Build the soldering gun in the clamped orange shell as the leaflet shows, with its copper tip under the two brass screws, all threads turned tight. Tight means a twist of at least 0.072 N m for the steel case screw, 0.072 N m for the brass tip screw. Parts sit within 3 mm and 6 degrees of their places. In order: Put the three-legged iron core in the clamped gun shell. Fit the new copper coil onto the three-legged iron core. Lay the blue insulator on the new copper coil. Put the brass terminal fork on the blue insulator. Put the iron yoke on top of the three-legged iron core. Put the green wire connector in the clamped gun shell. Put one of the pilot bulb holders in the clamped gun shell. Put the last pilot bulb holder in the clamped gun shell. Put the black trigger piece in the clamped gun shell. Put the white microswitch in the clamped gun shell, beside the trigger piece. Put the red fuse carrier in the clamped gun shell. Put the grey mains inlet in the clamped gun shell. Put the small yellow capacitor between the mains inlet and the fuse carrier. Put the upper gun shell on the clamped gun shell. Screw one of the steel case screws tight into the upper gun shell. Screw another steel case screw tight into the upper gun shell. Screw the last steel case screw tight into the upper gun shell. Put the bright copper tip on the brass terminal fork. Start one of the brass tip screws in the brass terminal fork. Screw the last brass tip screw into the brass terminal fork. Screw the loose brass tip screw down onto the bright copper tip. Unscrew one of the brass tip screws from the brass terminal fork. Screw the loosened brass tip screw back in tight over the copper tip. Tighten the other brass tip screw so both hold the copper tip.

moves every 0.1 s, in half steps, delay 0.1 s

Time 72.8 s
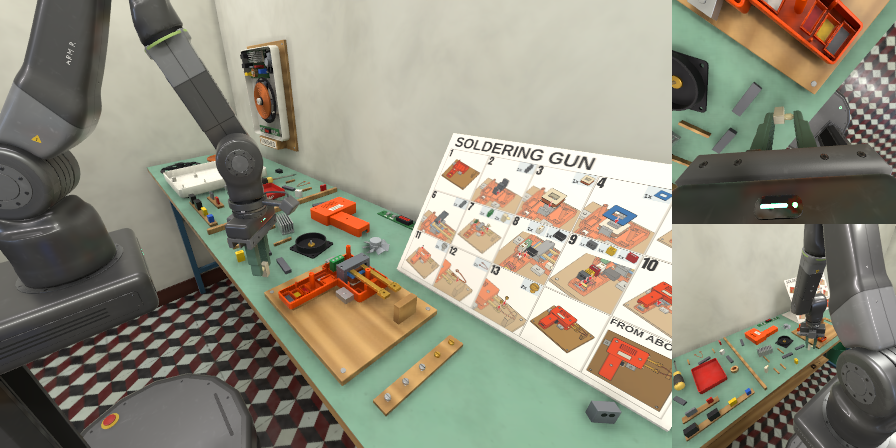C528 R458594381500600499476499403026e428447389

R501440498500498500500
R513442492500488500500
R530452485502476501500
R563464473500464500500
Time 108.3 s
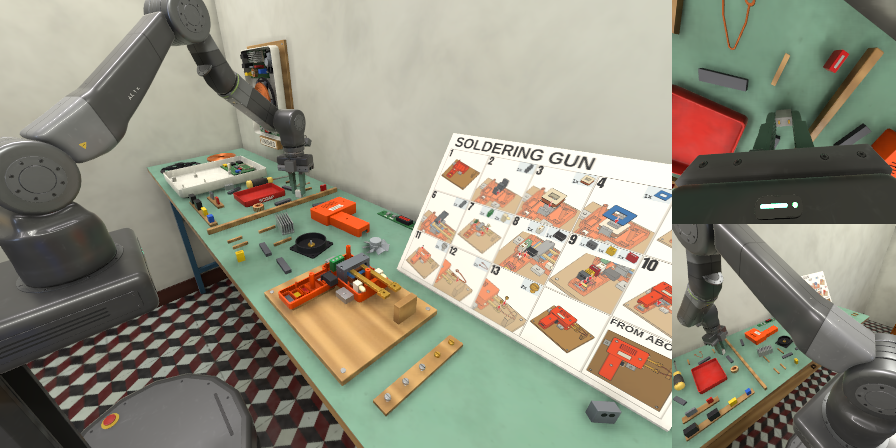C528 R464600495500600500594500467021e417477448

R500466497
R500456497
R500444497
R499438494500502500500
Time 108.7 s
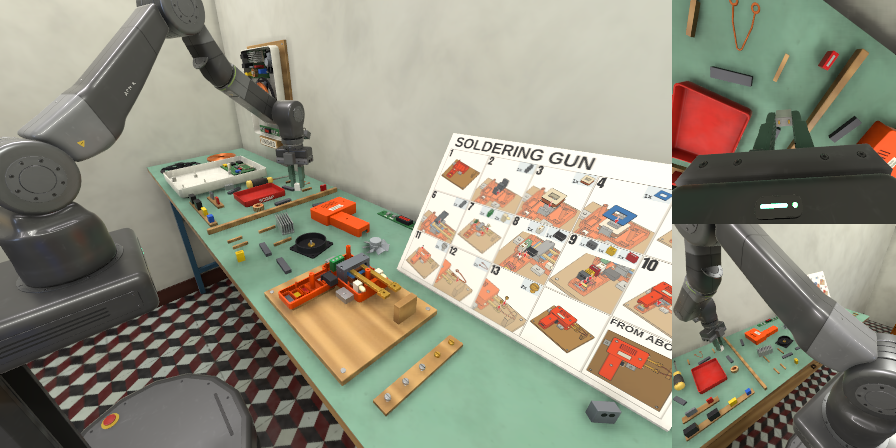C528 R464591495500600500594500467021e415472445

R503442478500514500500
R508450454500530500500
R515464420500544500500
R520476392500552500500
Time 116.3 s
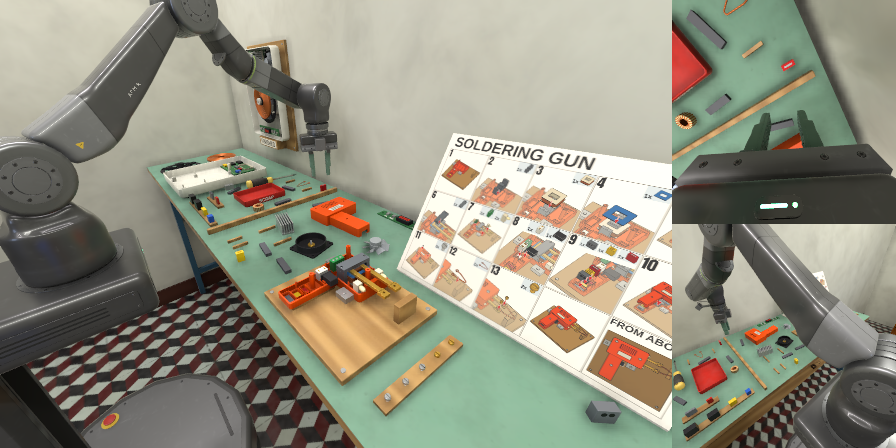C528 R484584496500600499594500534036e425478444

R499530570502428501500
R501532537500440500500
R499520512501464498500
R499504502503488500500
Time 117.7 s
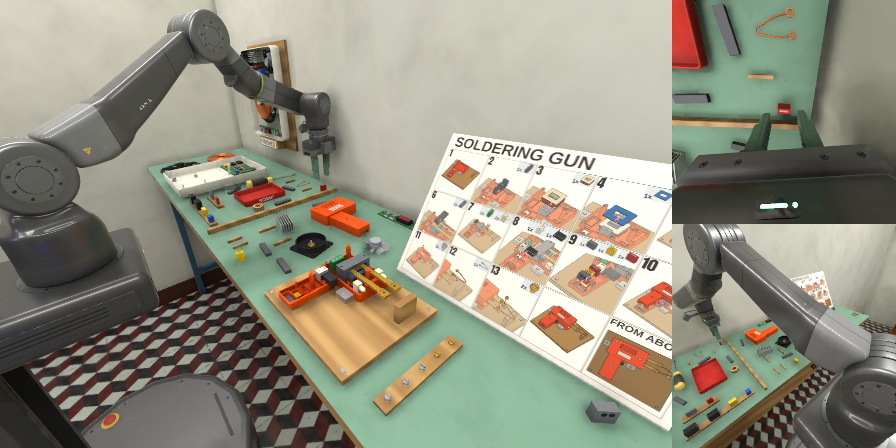C528 R484591506500600500571500571036e425487450

R498508499500518500500
R498518499500532500500
R498532499500524500500
R500536497
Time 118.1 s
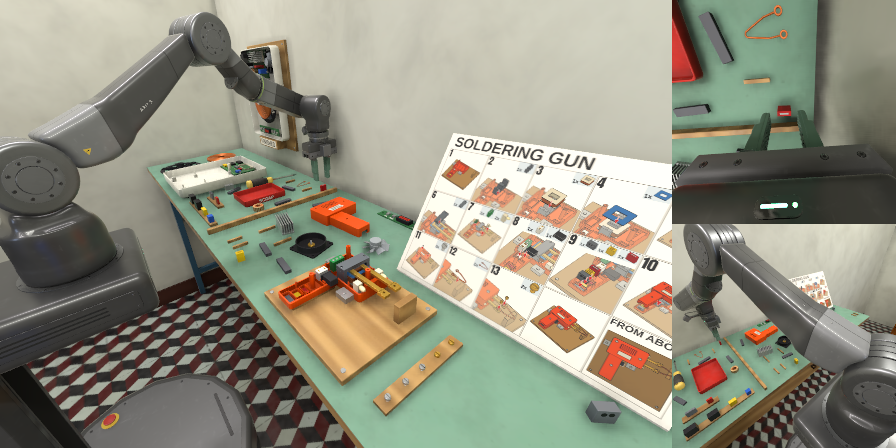C528 R484595506500600500581500559036e426489451

R500532497
R500520497
R498510499
R498506499501500498464
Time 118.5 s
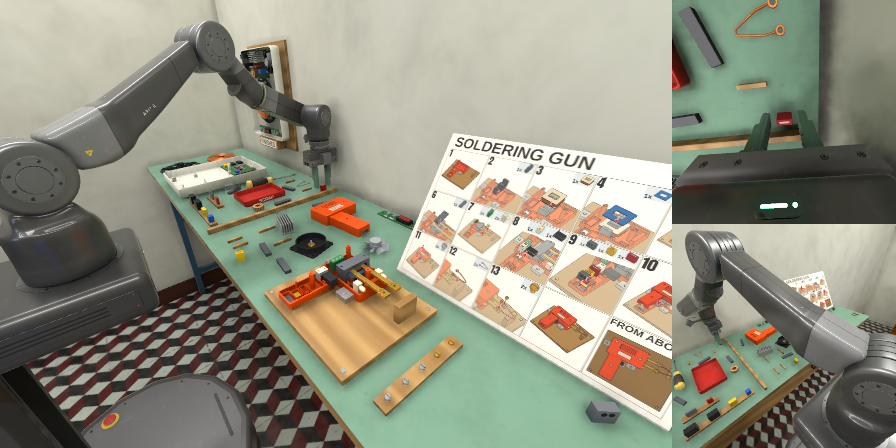C528 R484600506500600500581500559036e427492452

hold
R500498497500500500500
hold
hold
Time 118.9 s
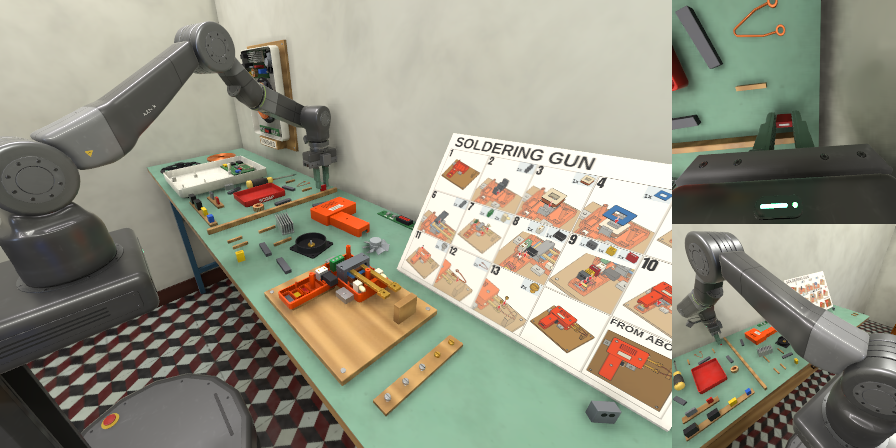C528 R484600506500600500581500559021e427492452

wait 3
R500490497
R500480497
R500466497
R498456499
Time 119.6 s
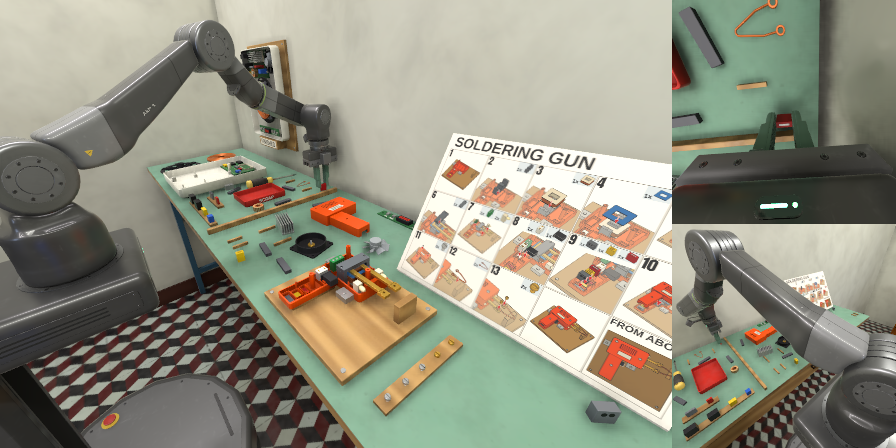C528 R484598506500600500581500559021e426490451

R498444499
R499438494500502500500
R500442473500510500500
R498452447500520500500
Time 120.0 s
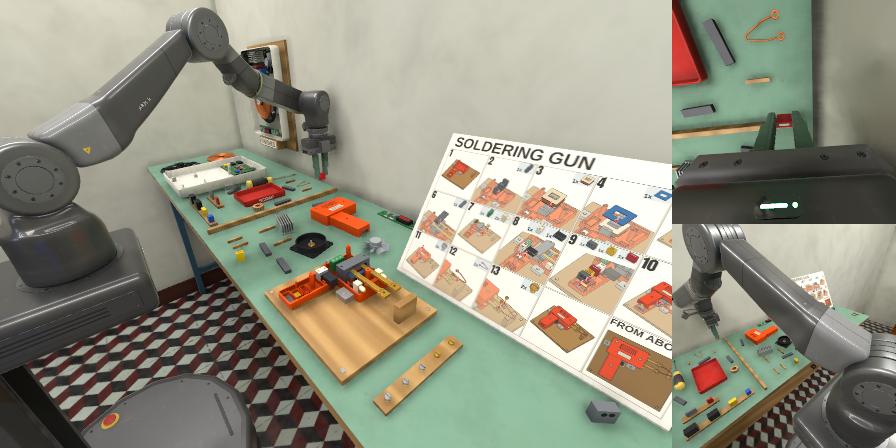C528 R484586505500600500582500558021e424483448

R498468413500528500500
R497480386500534500500
R497490368500536500500
R495496367499538502500
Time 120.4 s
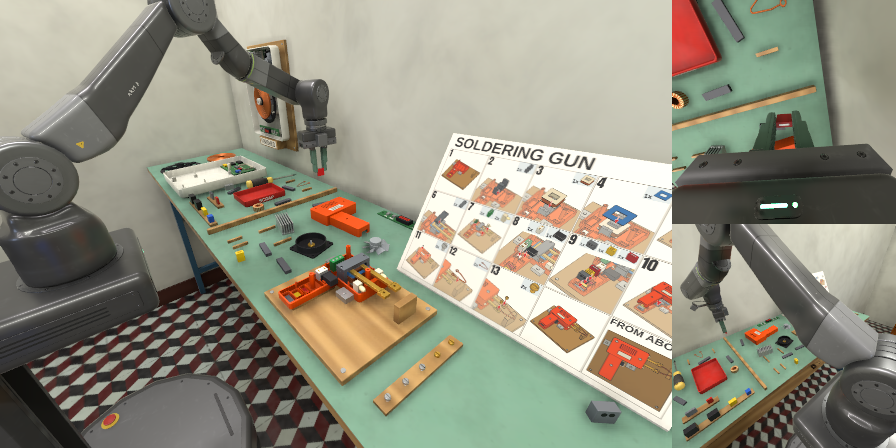C528 R484580486500600500592499539021e424468435

R494498369499538502500
R496498370500536500500
R497498368500536500500
R497498368497536500500
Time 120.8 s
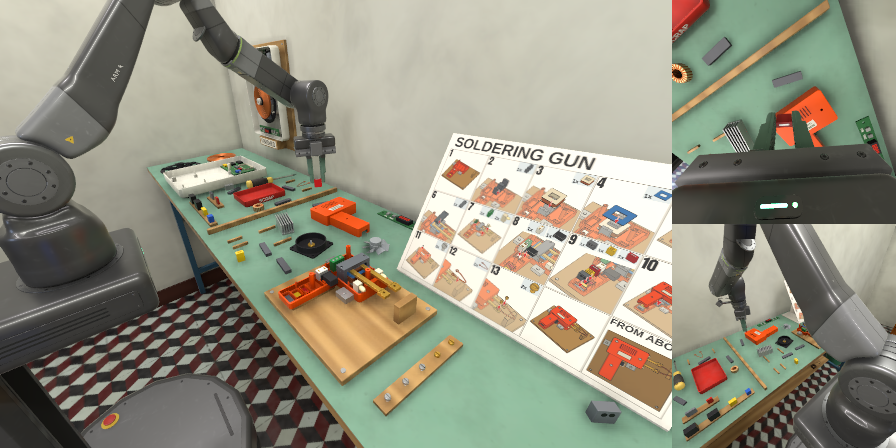C528 R484580458500600501599500512021e425458421

R496498370497536500500
R496498370500536500500
R494500369500536500500
R494500369498536499500
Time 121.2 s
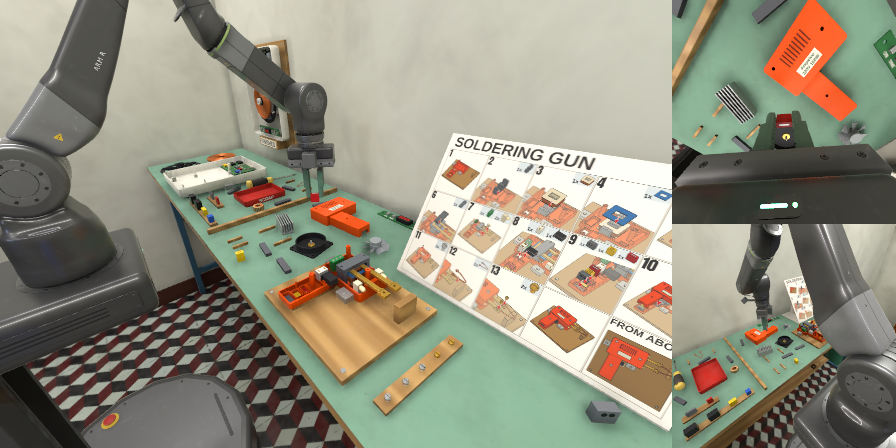C528 R484580430500600501599500485021e426452408

R496498370498536499500
R496498370500538500500
R496498370499538502500
R495500372497536500500
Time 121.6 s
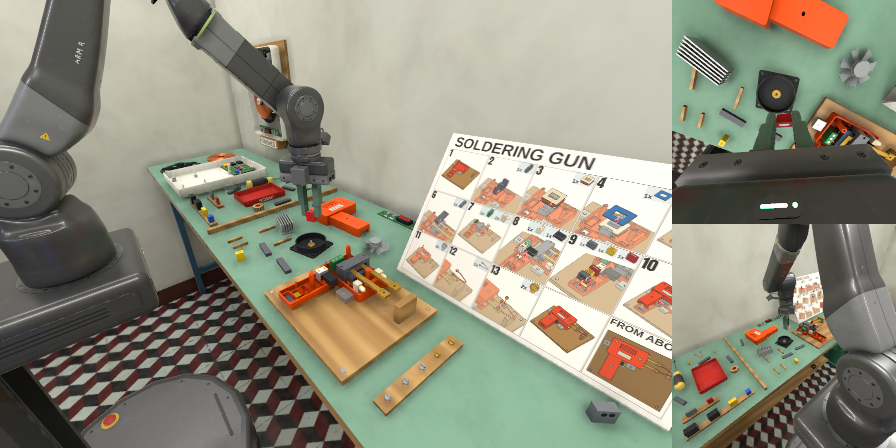C528 R483580402500600501591500459021e427448394

R495502372498536499500
R495510374498536499500
R496526387497536500500
R495540409499536502500
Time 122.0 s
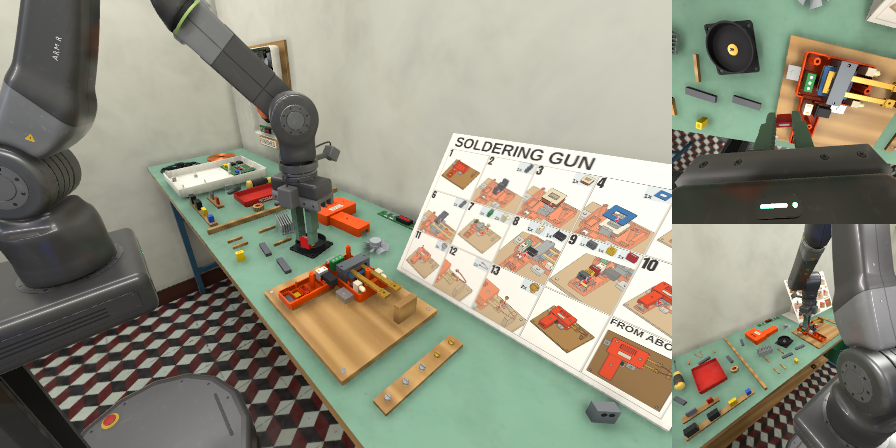C528 R483582375500600500577500436021e431448381

R497546444500532500500
R498542474498524499500
R497524493498514499500
R497508500
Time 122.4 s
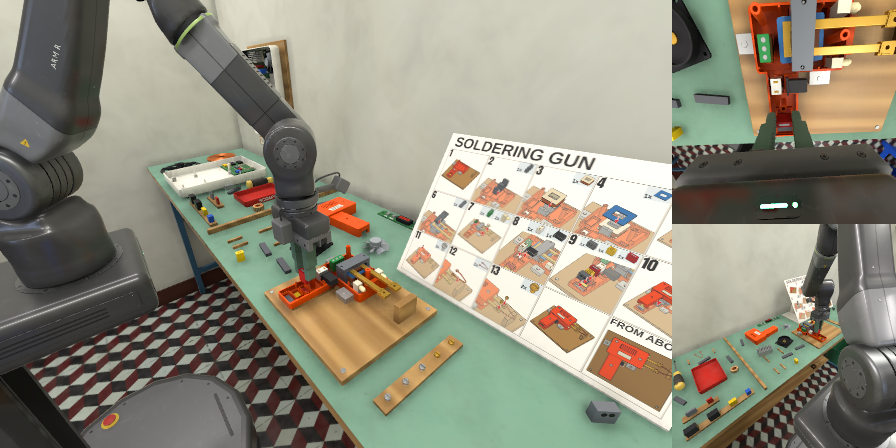C528 R483591365499600500562500421021e438453377

hold
hold
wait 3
R498498503
hold
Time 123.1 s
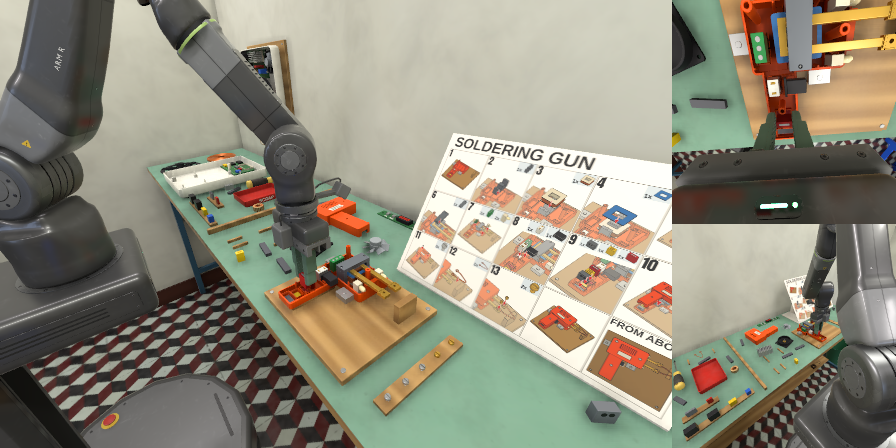C528 R483592365500600500561500421021e438453377

hold
R497498500
hold
R497500500
R497506500
R497510500
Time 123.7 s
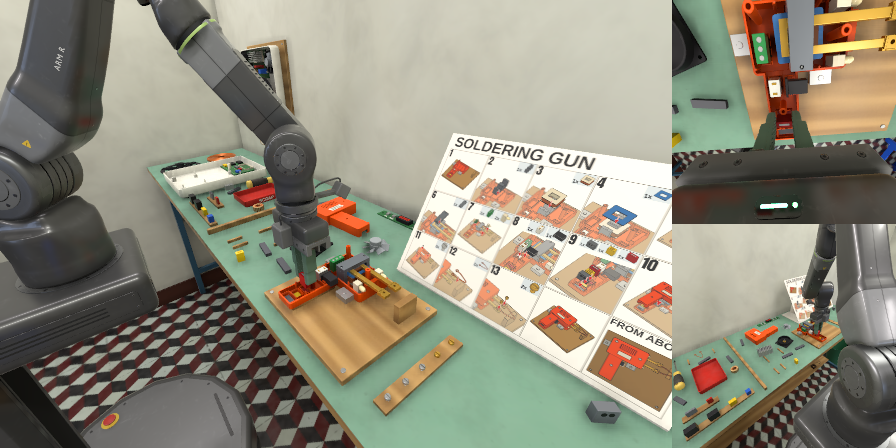C528 R483592365500600500561500421021e438453378

R497512500
R497512500
R497510500
R497506500
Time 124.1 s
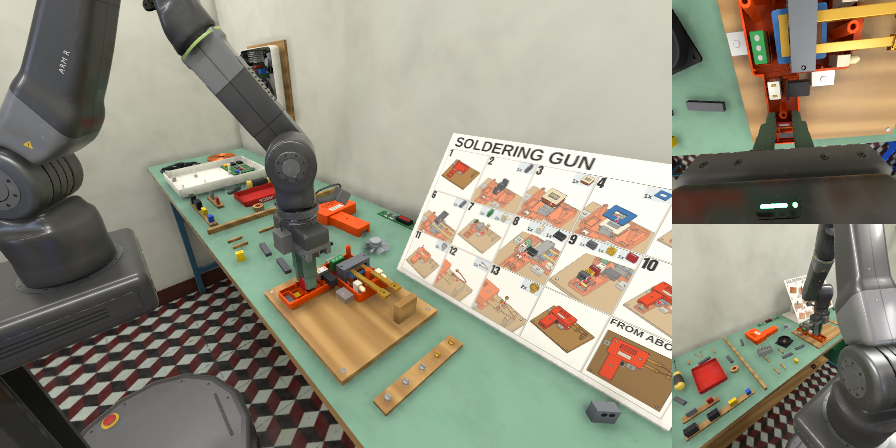C528 R483595365500600500561500421021e440455378

hold
hold
R497500500500500500510
R497500500500500500506
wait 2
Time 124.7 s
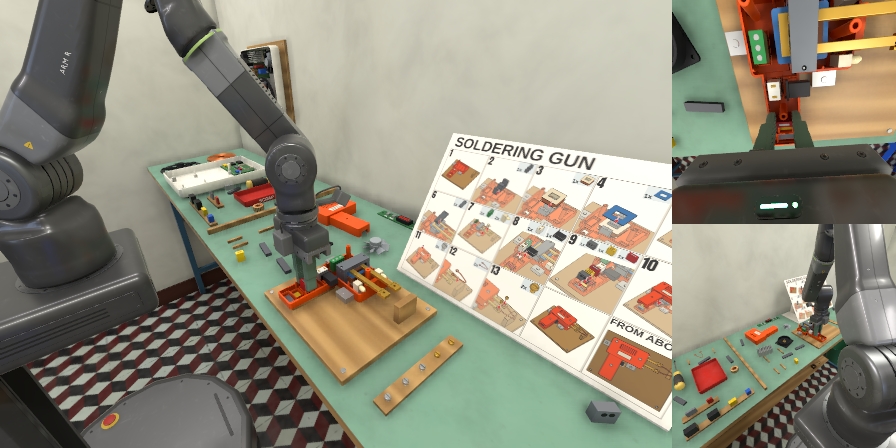C528 R483595365500600500561500421030e441455378

hold
hold
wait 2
R498490499
R498480499
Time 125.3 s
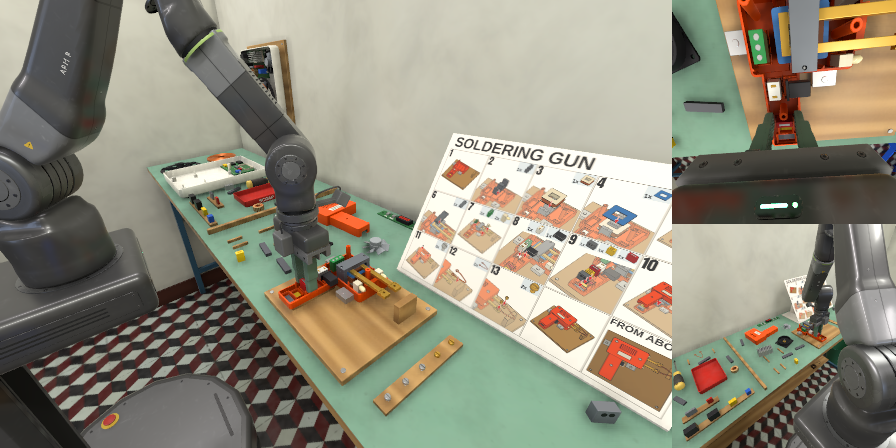C528 R483595365500600500561500421027e440455378

R499466502
R502458501
R516456491500502500500
R538460480500504500500
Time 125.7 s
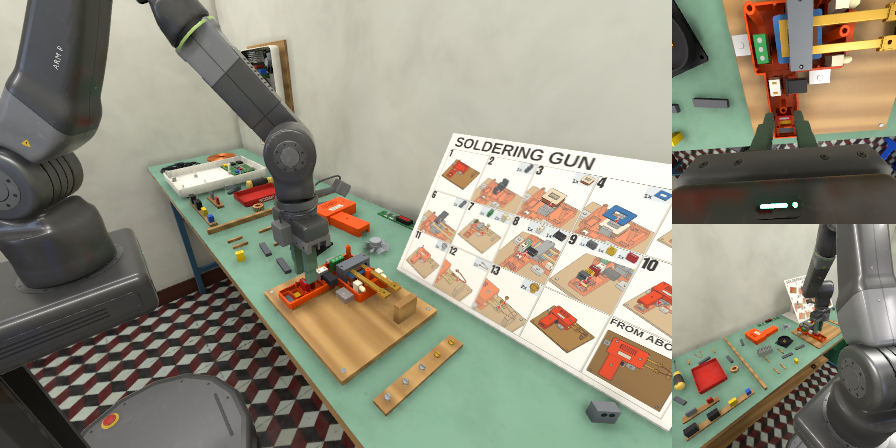C528 R483588365500600500561500421027e435451377

R568472469500506500500
R592484459500506500500
R605492451500506500500
R605496451
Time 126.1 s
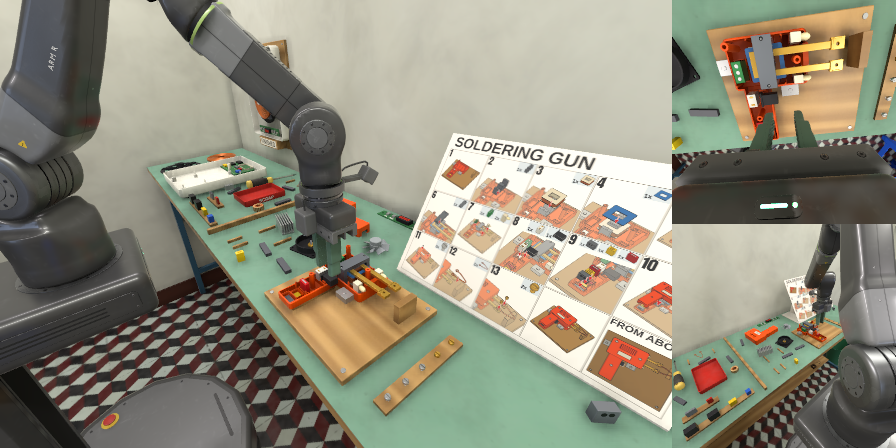C528 R500583358500600500558500418027e442456372

R597498456498504499500
R586498460498506499500
R565498470500506497500
R541498480501506498500
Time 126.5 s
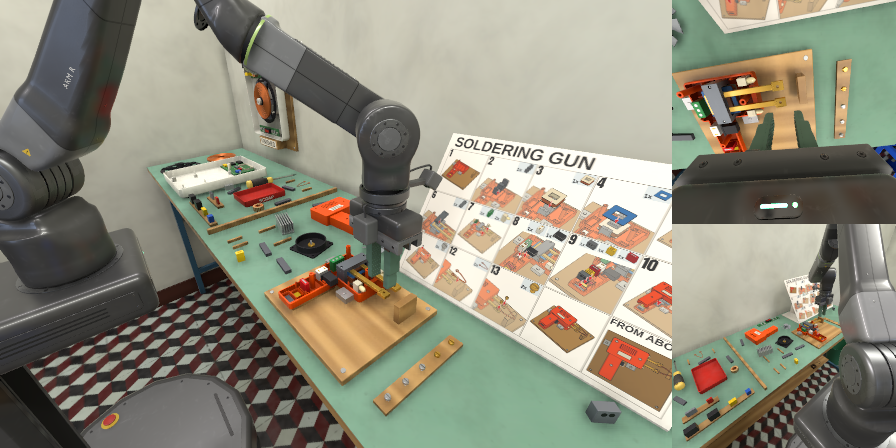C528 R520583349499600500555500416027e452466368

R519498491
hold
hold
R497498500
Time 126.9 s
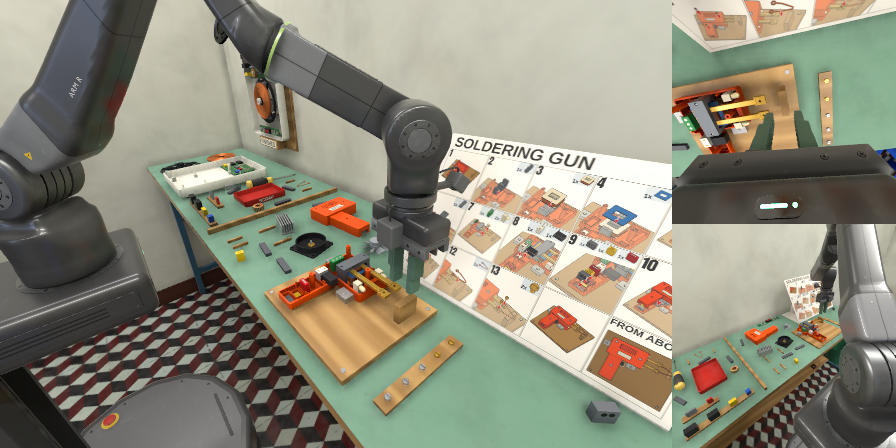C528 R524583347500600500553500415027e453468367

B500499500
B500491500
B500477501
B501462502
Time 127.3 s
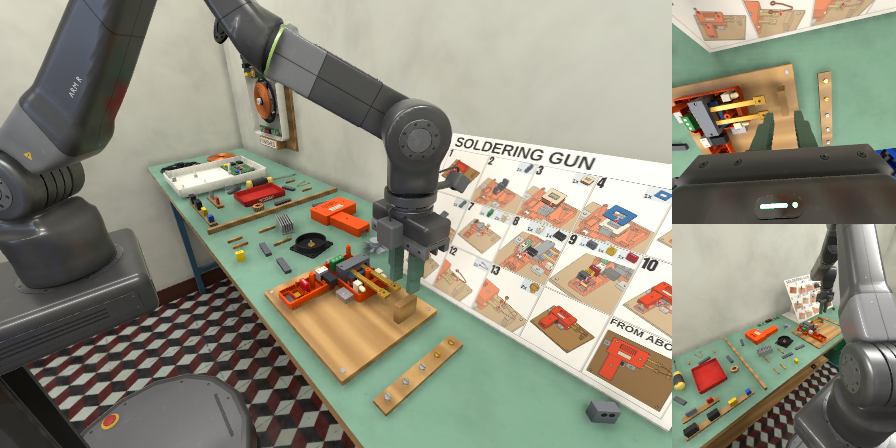C528 R525583346500600500553500415027e456468364

R501502496500500500500 B501450503
B501443503
B501442503
B501447502
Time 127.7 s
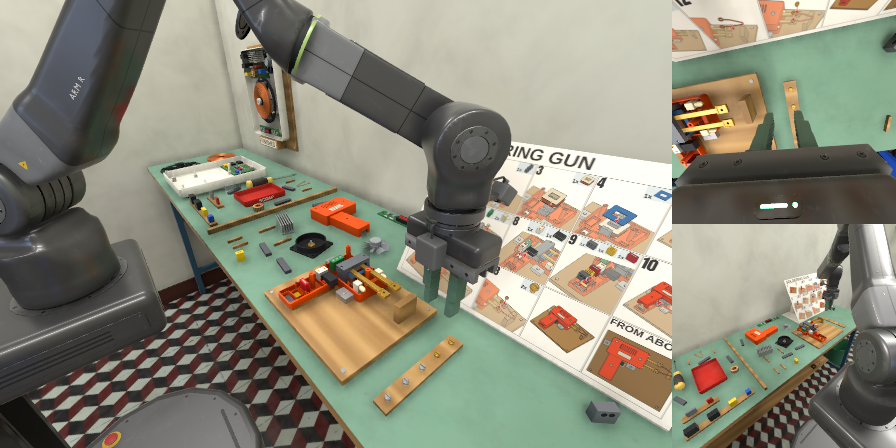C528 R539583330500600500554500416027e470468347

B501456502
B501468502
B501484501
hold
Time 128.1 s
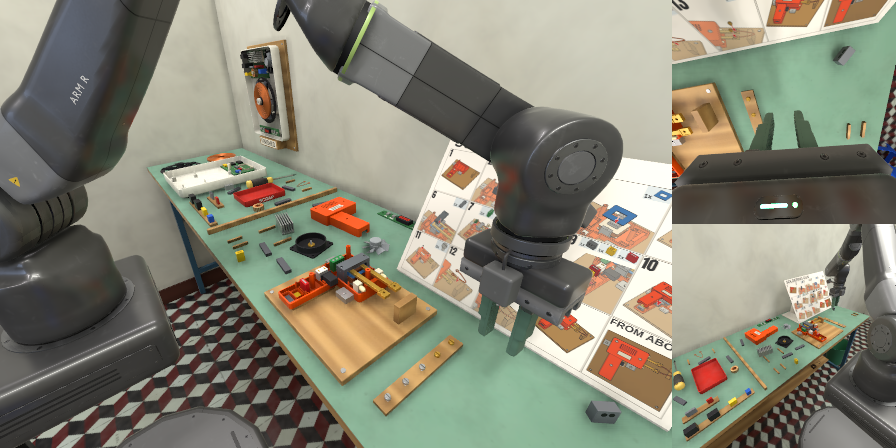C528 R550583317500600500554500416027e479468336

hold
hold
hold
hold
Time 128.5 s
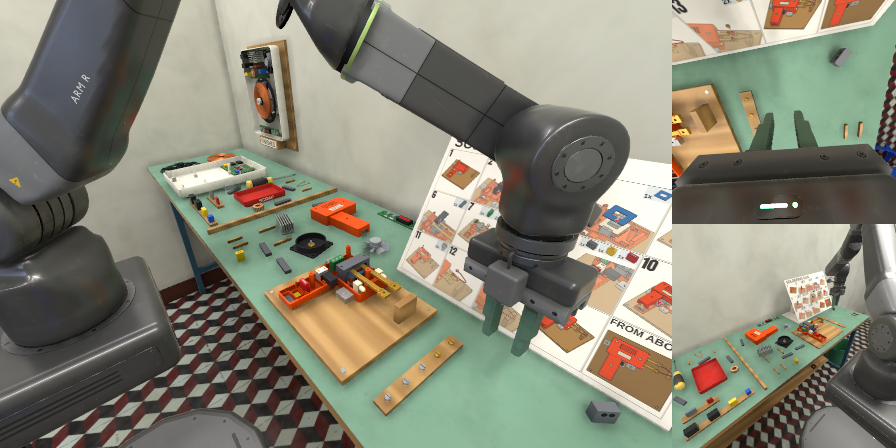C528 R550583318500600500554500416027e479468337

hold
hold
R509486494500484500500
R525474488500466500513
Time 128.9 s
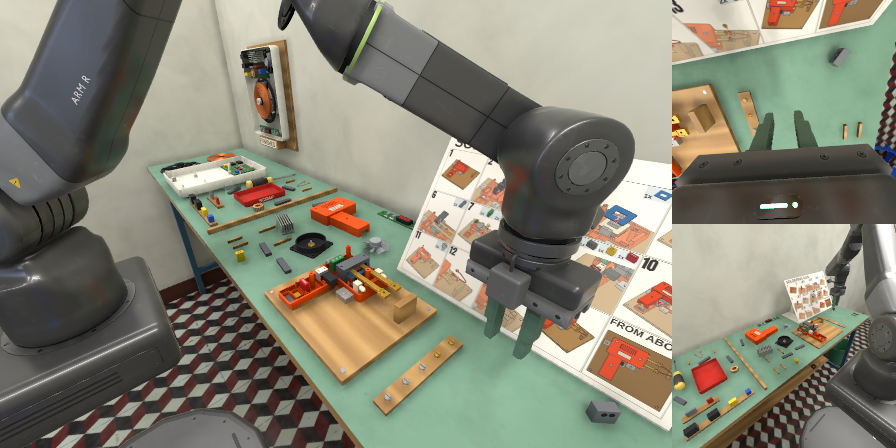C528 R550583318500600500555500416027e479468336

R552474475500452500500
R576484465500446500500
R587500459500442500500
R585514459501440498500
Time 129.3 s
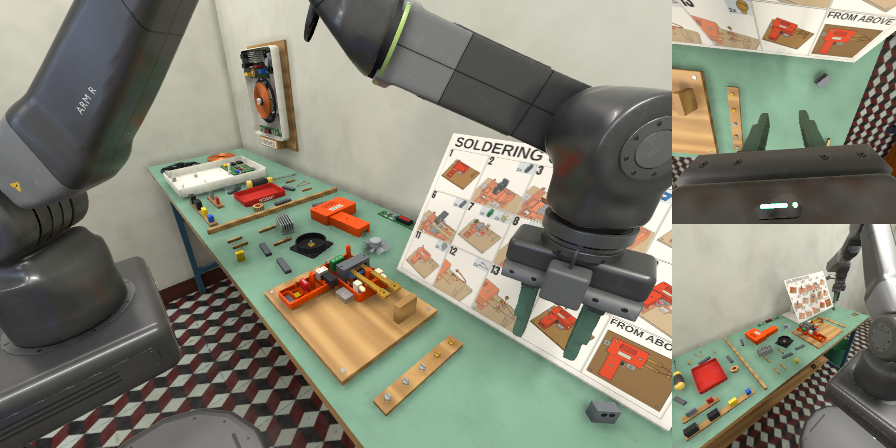C528 R563579312499600500581501441040e486478333

R568532469501440498500
R547544479500442497500
R525546488498450499500
R509536494498460499500
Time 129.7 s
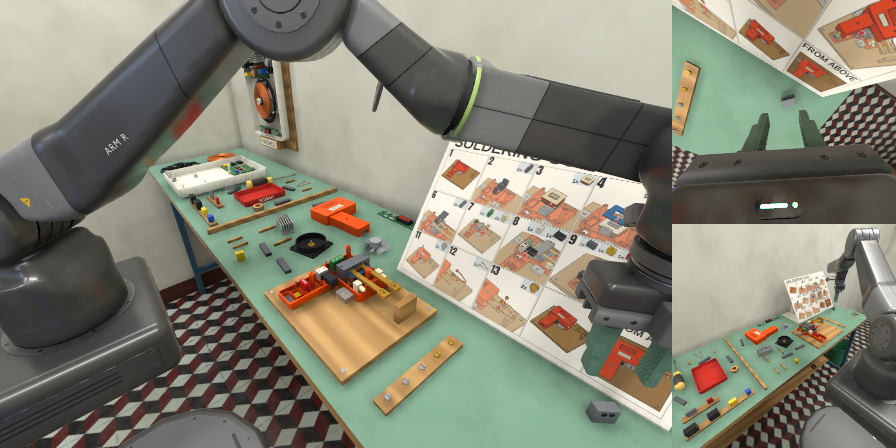C528 R577587306500600500598500481040e495494330

R500520500501476498500
R497504500
hold
R497498500
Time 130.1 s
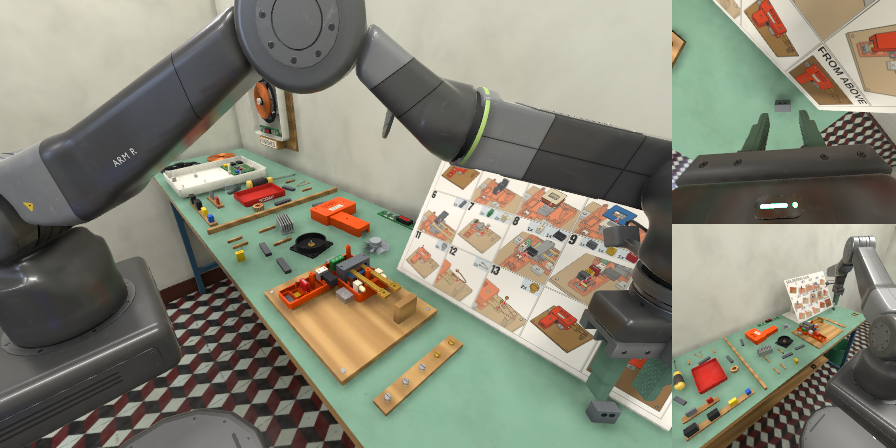C528 R578591306500600501600500495040e495496330

hold
hold
hold
R496498502
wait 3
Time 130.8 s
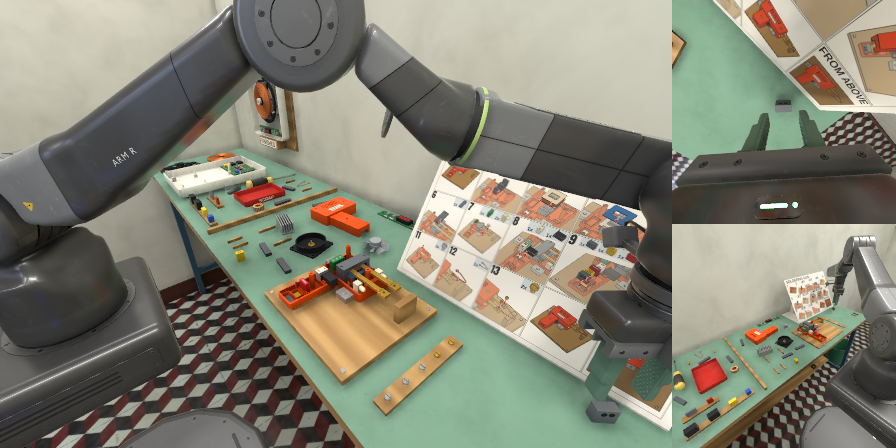C528 R577591306500600501600500495040e495496330

R496506502498506499500
R495516504498510499500
R495530504500508500500
R497536500
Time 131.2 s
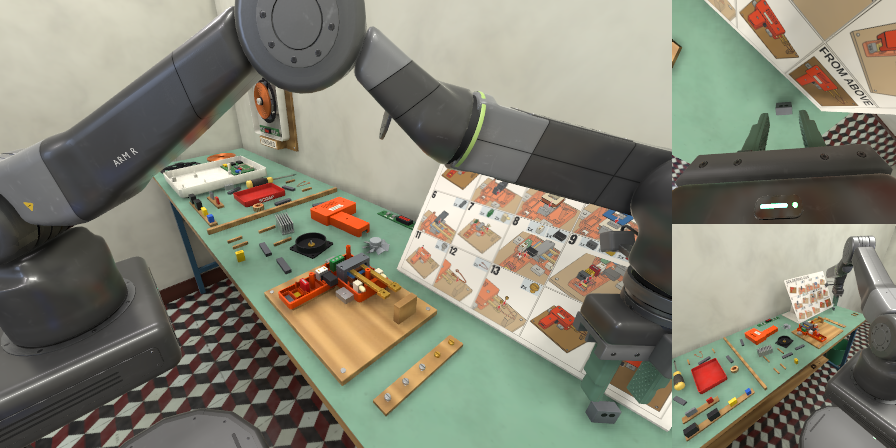C528 R577594306500600500599500490040e496497330

R497532500
R497520500
R497510500
R497506500
